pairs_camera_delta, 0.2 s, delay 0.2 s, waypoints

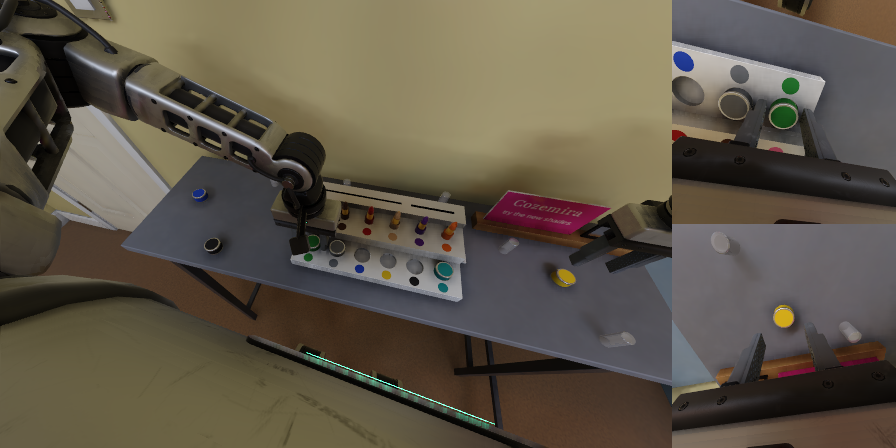R 457 66 391, 0 57 82, -97 -19 13, 48. L -50 37 472, 0 57 82, -97 -19 13, 42. Base. Head 18 55. Camera 443, 0 -57 -82

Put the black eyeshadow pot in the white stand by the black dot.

R: position x=+0 y=+0 z=+0 rotation rx=+0.1 ry=+0.0 rz=+0.0 | L: position x=-35 y=-27 z=-39 grip=+6 | base forward=+0 left=+0 turn_left=+0.0 | head pan=-0.1 tilt=-0.2
